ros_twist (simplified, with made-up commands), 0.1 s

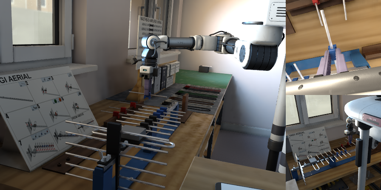R 673 -118 156, 0 -1 -100, 1 -100 1, 13. Base. Camera 282 1065 410, 32 -92 -21, -94 -34 6

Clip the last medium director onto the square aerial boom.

twist: {linear: {x: -0.204, y: 0.150, z: 0.040}, angular: {x: 0.00, y: 0.00, z: 0.00}}
gripper: {position: 0.000}
cmd_vel: {linear: {x: 0.000, y: 0.000}, angular: {z: 0.00}}
